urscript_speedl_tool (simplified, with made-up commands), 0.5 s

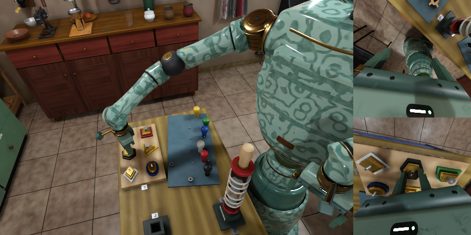R -260 754 574, 0 100 0, -58 0 81, 31. L 325 590 242, -3 100 -2, -63 0 78, 110. Base. Camera 810, -4 70 71, 100 6 0

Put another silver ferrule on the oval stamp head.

right: speedl(in_tool([-0.008, -0.016, -0.073, 0.00, 0.00, 0.00]), a=5)
right: rq_move(182)
left: speedl(in_tool([0.000, 0.000, 0.000, 0.00, 0.00, 0.00]), a=5)
left: rq_move(0)
set_base([0.000, 0.000, 0.000])
